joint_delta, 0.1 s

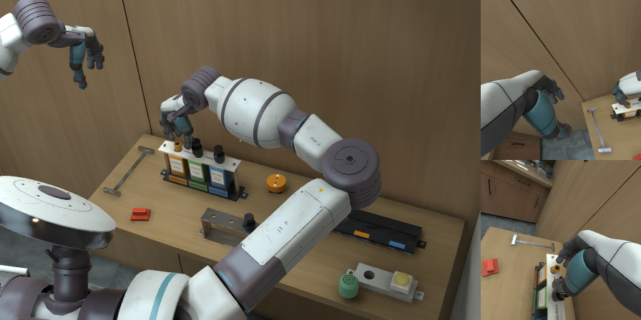R joints -33 136 80 107 97 -54 14, 744 -40 169, 0 0 -100, 64 77 0, 39, tips 21 28 153, 34 87 154, 9 87 154. L joints 154 48 -83 103 84 -92 55, 740 178 375, 0 0 -100, -100 0 0, 64, tips 21 -16 153, 34 -100 155, 9 -100 155. Torso joints 278. Camera -487 -535 1301, 70 19 -68, 20 -98 -7

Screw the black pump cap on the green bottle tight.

R495513499467510504476499t501501500i500500500m500500500 L500500500500500500500501t500500500i500500500m500500500
